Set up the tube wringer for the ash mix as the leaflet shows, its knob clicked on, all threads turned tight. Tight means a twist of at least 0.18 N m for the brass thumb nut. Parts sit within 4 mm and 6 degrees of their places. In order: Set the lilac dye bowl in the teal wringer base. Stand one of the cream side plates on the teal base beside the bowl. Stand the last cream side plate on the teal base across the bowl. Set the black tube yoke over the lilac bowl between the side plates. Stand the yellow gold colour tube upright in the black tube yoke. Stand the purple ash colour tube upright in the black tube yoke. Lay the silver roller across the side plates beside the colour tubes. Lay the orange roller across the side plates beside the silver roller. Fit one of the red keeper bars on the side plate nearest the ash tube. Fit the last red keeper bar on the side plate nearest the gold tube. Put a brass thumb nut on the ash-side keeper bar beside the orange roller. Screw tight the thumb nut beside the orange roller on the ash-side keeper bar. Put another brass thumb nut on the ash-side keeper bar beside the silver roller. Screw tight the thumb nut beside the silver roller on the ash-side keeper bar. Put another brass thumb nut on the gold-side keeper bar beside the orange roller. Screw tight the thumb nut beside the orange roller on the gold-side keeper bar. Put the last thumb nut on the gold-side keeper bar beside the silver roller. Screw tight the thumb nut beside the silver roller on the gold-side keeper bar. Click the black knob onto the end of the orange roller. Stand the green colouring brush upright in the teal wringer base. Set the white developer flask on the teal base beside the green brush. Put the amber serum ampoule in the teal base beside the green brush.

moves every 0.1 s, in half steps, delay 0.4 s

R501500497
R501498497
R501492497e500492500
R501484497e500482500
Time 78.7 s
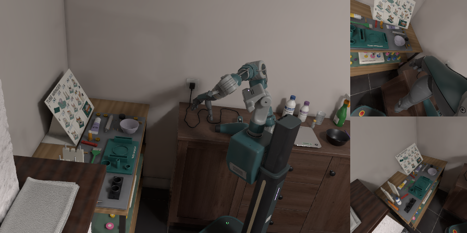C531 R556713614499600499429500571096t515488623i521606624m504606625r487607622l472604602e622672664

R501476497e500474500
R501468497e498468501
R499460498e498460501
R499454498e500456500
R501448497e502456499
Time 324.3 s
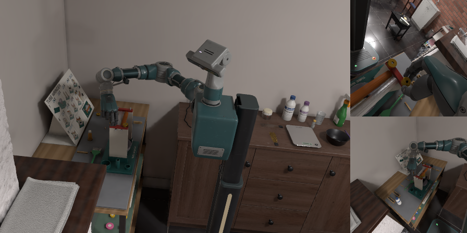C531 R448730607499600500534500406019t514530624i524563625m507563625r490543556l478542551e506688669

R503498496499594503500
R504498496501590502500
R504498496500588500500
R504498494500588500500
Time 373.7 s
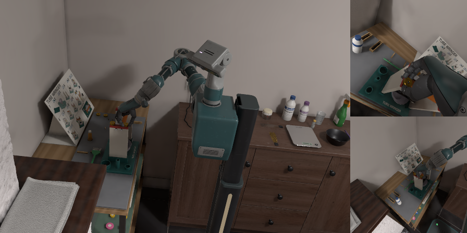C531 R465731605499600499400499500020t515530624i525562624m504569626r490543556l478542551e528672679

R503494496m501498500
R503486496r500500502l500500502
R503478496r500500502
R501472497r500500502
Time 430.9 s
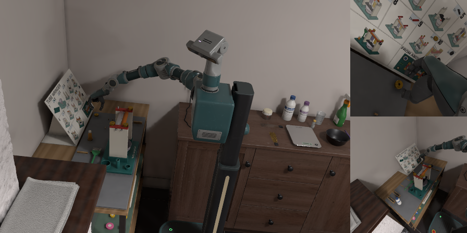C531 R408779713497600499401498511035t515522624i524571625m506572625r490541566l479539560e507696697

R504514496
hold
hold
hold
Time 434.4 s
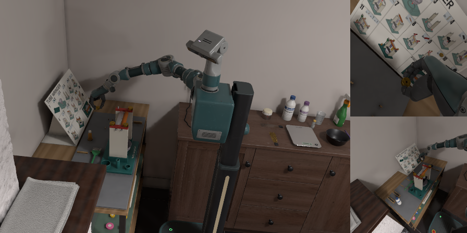C531 R412768704498600502402498480018t515529624i524562625m506562625r490543556l478542551e513692702

R552418413499426498500e497478499
R557422413499426498500
R560424414500428496500
R561430417500428496500
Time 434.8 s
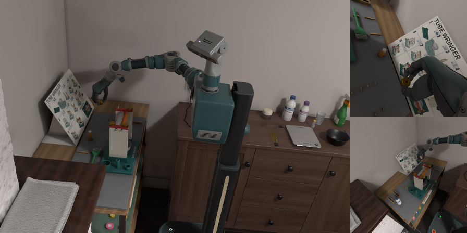C531 R420750687496600504425499434018t515529624i524562625m506562625r490543556l478542551e518687705

R562438419499428494500
R562452424497430495500
R561466429497434495500e469488482
R553482440497442495500
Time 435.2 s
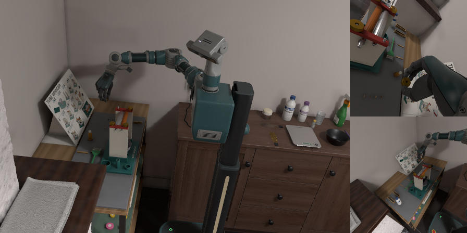C531 R431733669495600502468501405018t515529624i524562625m506562625r490543556l478542551e518682705

R545494451499452494500
R530514467500470496500
R517526480499484498500
R507522492
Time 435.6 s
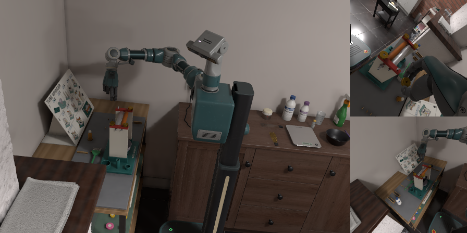C531 R443723654496600500517501402018t515529624i524562625m506562625r490543556l478542551e513680703

hold
hold
hold
hold
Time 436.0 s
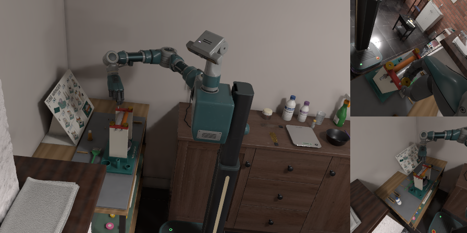C531 R450725647499600499541500409018t515529624i524562625m506562625r490543556l478542551e510681701

R502502499
R500506500
R502508499
R502510499
R504510498
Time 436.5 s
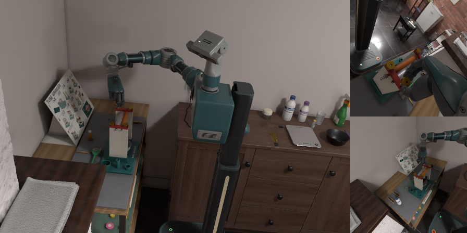C531 R450727647499600499541499409018t515529624i524562625m506562625r490543556l478542551e510681701

R504510498
R503510496
R501508497
R501504497
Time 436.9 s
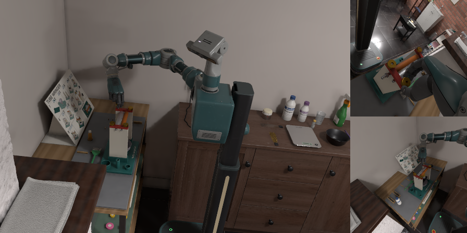C531 R450729647499600499541499409018t515529624i524562625m506562625r490543556l478542551e510682701

hold
hold
R502500499502514499500
R501498497504536498500e522494513
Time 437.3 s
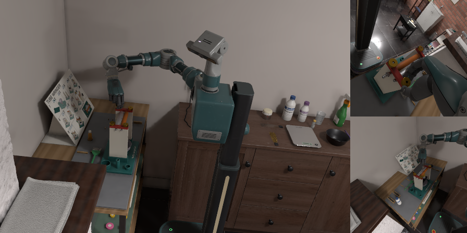C531 R450731647499600499541499409018t515529624i524562625m506562625r490543556l478542551e510683701

R502498499504568498500
R502498499503594501500
R503498501501606502500
R502498499501608502500e582492533
R503498496501600502500
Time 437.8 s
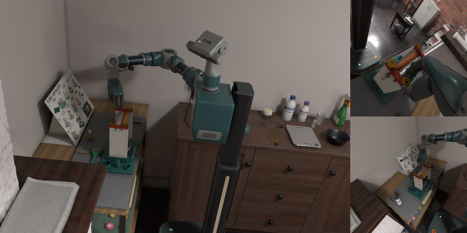C531 R450731647500600500531500405018t515529624i524562625m507562625r490543556l478542551e512682702

R503498496501592502500t503513497
R503500496501588502500
R502500499501586502500
R504500498501586502500
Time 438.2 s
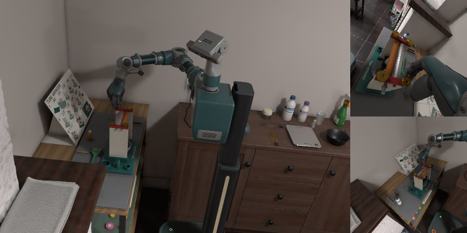C531 R450730647501600501461501408018t515529624i524562625m507562625r490543556l478542551e527681709

R504500498501590502500
R503500496501594502500
R503500496502600499500
R502500499502606499500
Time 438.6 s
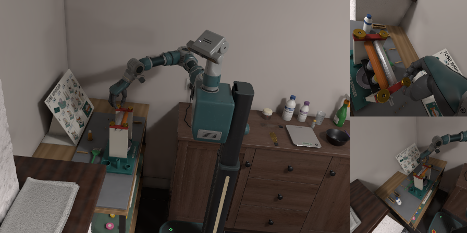C531 R450731647500600500414500450018t515529624i524562625m507562625r490543556l478542551e534681711

R502500499503612501500e404486457
R504500498503614501500
R504500498502614499500e404484439
R503500496502612499500e411464431
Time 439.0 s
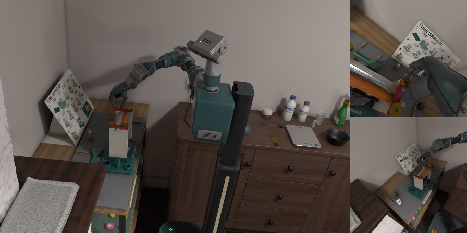C531 R450731647500600500401500514018t515529624i524562625m507562625r490543556l478542551e527680709

R504500498504612498500e426432430
R504500498504612498500e438424426
R504498498502594499500e459438440
R504498498502552499500
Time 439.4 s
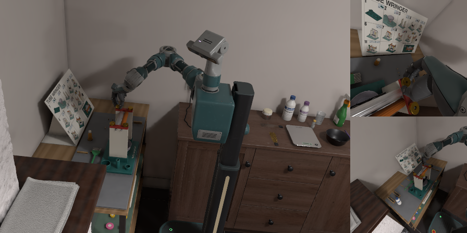C531 R450731647499600499441501581018t515529624i524562625m507562625r490543556l478542551e507678698

hold
hold
hold
R502496495499496498500t503512497m499495499e499488494
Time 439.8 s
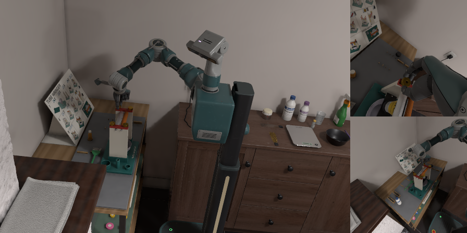C531 R450731647499600500506500600018t515529624i524562625m507562625r490543556l478542551e494665685

R501496493499490498500t501505499i499497500m500498500e501478493
R502496495500476500500t500499500i500501500m501500500e508474498
R503496496500458500500m500501499
R504498498500430500500t500499499i500501499m500502499
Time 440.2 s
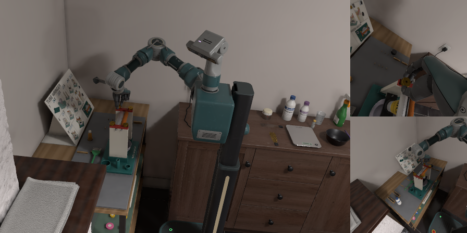C531 R450731647499600500519500598018t515529624i524562625m507562625r490543556l478542551e494664684

R502498499500406500500t499498500i500502500m500502500
R504498500499396498500t499497500i500504500m500504500
R504498500499394498500i500505500m500505500r500499501l500499501
R504500498500394500500t500499500r500497503
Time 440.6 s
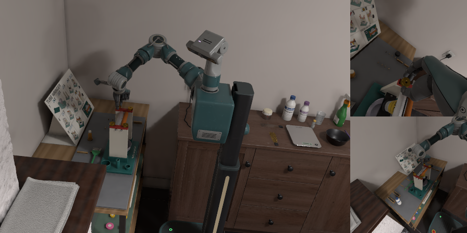C531 R450731646500600500502500600021t516527624i524564626m507563626r490543556l478542551e495659684

R504500498500392500500r500498506l501498505e596534566
R504500498499392498500l501499504
R502498499497394499500r500500503l501498504
R500498500498404501500r500500502l500500504
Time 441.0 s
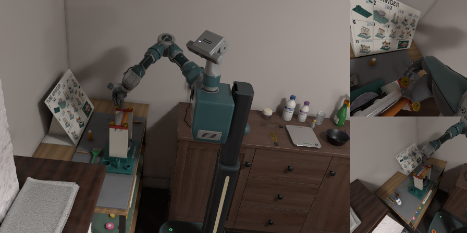C531 R450731647501600500436501577028t515524624i524568625m506567625r490542556l478541551e508661696

R500498500498412501500r500500502l500500504e556522521
R500500500497418499500r500500502l500500502
R500498500497420499500r500500502l500500501
R500498500497420499500r500500502e504522504
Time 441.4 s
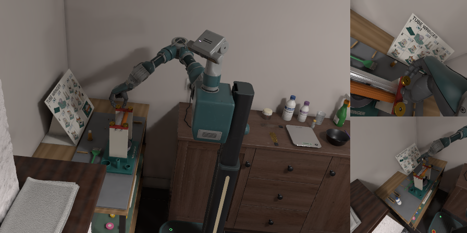C531 R451731647501600501401501511030t515524624i524569625m507569625r490540562l479539556e527669708

R499498498500418500500
R501500497500416500500e470532495
R501498497500412500500
R502502499499402498500
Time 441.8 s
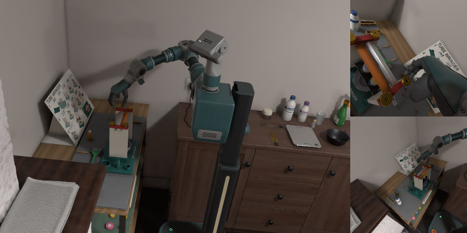C531 R450730647500600500412501452030t515524624i524569625m507569625r490540564l478539559e535672710

R501498497497396499500
R500498496497392499500
R500498496500392500500e414500454
R502500495500392500500
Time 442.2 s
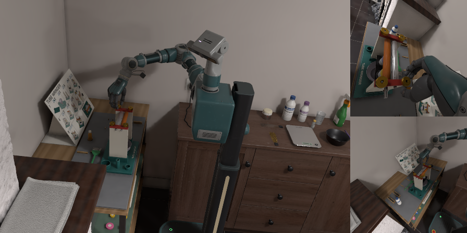C531 R450730647500600501448501415030t515524624i524569625m507569625r490540566l478539559e529677709

R503500496500392500500e417488441
R501500497502392499500
R501498497502392499500e434488441
R503498496502392499500e445482445
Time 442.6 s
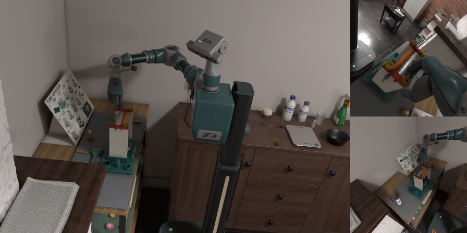C531 R450730648500600500529500404030t515524624i524569625m507569625r490540566l478539559e512678702

R502498499502394499500e457454446
R502498499503394501500e467450452
R501498497503406501500e477462463
R504498498502444499500
